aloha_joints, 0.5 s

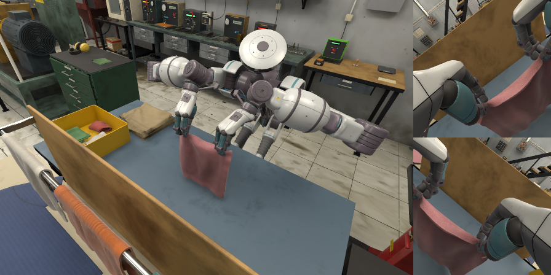R joints 136 39 -74 111 68 -85 58, 757 -34 283, 12 3 -99, 97 23 12, 0, tips 23 53 151, 29 73 155, 6 68 152. L joints 141 53 -79 117 70 -80 58, 745 153 281, 14 -2 -99, -98 13 -15, 0, tips 23 -51 151, 30 -72 154, 6 -70 154. Torso joints 266. Base. Camera 1312 462 825, -65 -45 -61, -60 80 5
[2.459, 0.922, -1.385, 2.040, 1.216, -1.404, 1.005, 0.00, 0.023, -0.051, 0.151, 0.030, -0.072, 0.154, 0.006, -0.070, 0.154, 2.381, 0.680, -1.294, 1.942, 1.180, -1.476, 1.013, 0.00, 0.023, 0.053, 0.151, 0.029, 0.073, 0.155, 0.006, 0.068, 0.152, 0.266, 0.000, 0.000, 0.000]

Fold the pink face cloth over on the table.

[2.396, 0.869, -1.438, 1.879, 1.151, -1.290, 0.926, 0.00, 0.024, -0.072, 0.142, 0.029, -0.054, 0.147, 0.006, -0.063, 0.150, 2.329, 0.621, -1.349, 1.773, 1.115, -1.365, 0.928, 0.00, 0.024, 0.074, 0.142, 0.029, 0.053, 0.147, 0.006, 0.063, 0.150, 0.267, 0.000, 0.000, 0.000]
